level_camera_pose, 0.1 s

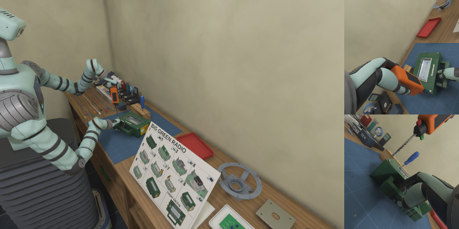R -323 692 951, 26 91 33, 55 -42 72, 14, tips 12 25 104, 18 52 105, 4 53 105. L -362 468 1034, -1 100 -2, -94 -1 -33, 36, tips 6 -17 107, 21 -65 109, 1 -67 111. Base. Camera 738, 2 51 86, 100 -4 0
R419673488526591533555458572014t500500500i500500500m500500500 L409617509499600498406499467036t500500500i500500500m500500500 B500500500

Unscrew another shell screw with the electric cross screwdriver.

R419673488526591533554458572000t501521492i499485494m500494497 L410617508499600498406499467022t504466491i499512499m501516497
